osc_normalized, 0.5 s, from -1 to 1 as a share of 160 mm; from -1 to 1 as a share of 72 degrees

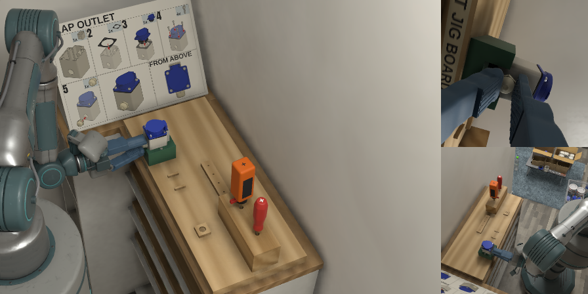R 463 221 88, 99 -16 -1, 2 6 100, 15. Base. Camera -154 -936 1503, 41 54 -74, 82 -57 4

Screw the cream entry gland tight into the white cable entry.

[-0.007, 0.015, 0.011, -0.131, 0.016, 0.003, 0.33, 0.000, 0.000, 0.000]
